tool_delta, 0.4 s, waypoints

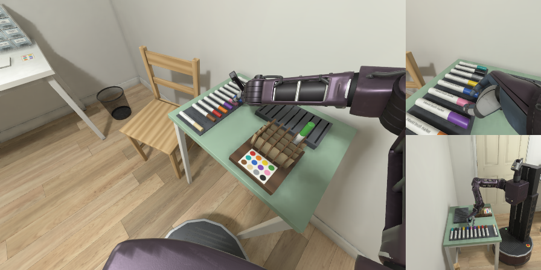R 136 370 471, -40 81 42, 73 0 69, 11, tips 13 23 105, 13 56 106, 5 36 62, -9 34 55, -18 33 50. Base. Camera 410, 0 79 61, 100 0 0

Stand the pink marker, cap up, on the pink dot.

R488500516t500500500i501500500m500500500l500500500 B500500500
